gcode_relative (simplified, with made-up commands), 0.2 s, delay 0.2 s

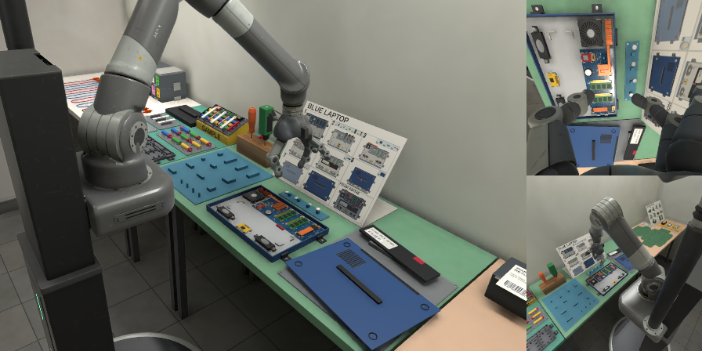R 571 -30 155, 6 0 -100, 100 -5 6, 63, tips 0 -46 174, 30 125 157, 0 40 172, -30 124 157. Base. Camera -224 -868 737, 56 68 -47, 79 -61 5

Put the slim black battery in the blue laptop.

G91 G1 X4.2 Y-46.0 Z-13.4 A0.0 B-0.4 C-0.7 S53.4
M100 (thumb) 0.0 2.8 -3.7
M100 (middle) 0.0 -0.7 -1.2
